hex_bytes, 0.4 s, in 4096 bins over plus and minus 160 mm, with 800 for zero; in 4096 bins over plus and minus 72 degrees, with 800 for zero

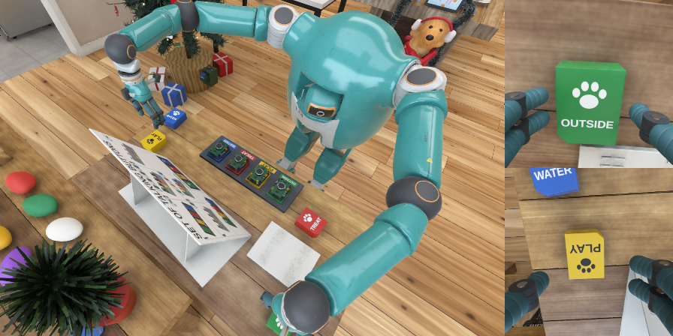R -326 579 608, 1 100 -1, 80 -1 -60, 71, tips 0 -45 145, 12 44 146, -12 44 146. L 102 671 43, 0 100 0, -83 0 56, 71, tips 0 45 145, 12 -44 147, -12 -44 147. Base. Camera 711, 3 82 58, 100 -4 0

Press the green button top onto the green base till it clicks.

8008008008008008006E58008008008008008008008008008028018888008008008D88007A3801800852800800852800800800800
